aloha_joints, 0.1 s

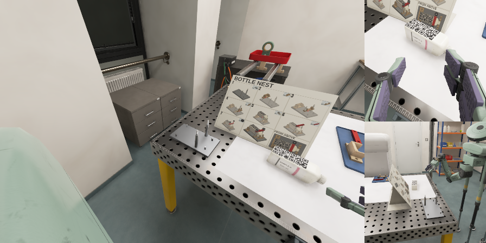R joints 89 53 -36 134 -87 96 -4, 597 -166 162, 73 39 -56, 49 -87 4, 61. Torso joints 605. Base. Head 39 37. Camera 224 55 499, 62 50 -60, 63 -78 0
[1.549, 0.927, -0.620, 2.334, -1.516, 1.681, -0.061, 0.50, 0.605, 0.000, 0.000, 0.000, 0.678, 0.640]

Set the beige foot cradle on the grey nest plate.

[1.479, 0.965, -0.678, 2.235, -1.661, 1.630, -0.050, 0.47, 0.605, 0.000, 0.000, 0.000, 0.678, 0.640]
